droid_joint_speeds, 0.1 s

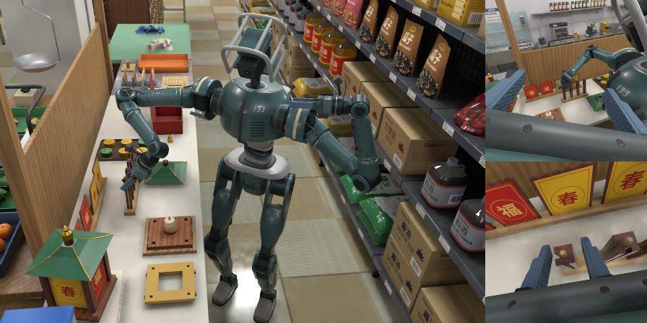R joints 92 59 -111 122 -135 97 124, 443 -357 140, 37 -57 -73, -84 -54 0, 42. L joints 34 60 38 128 -39 76 -21, 236 233 548, 24 -97 -7, -93 -20 -32, 110. Torso joints 458. Base. Camera 1482 619 1154, -76 -35 -55, -43 90 4

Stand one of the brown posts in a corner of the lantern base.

[-0.01, -0.01, 0.00, -0.01, 0.00, 0.00, 0.00, 0.91, 0.00, 0.00, 0.01, 0.00, 0.00, 0.01, 0.00, 0.00, 0.000, 0.000, 0.000, 0.00]
